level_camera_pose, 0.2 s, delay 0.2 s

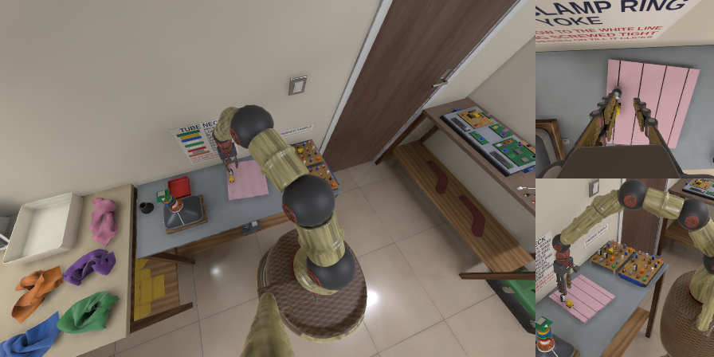R -208 902 577, 1 100 0, 95 -1 32, 35. Camera 1001, 0 88 48, 100 0 0
R448726394501600500595499532035

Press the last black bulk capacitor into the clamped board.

R443731395500600500598500518035
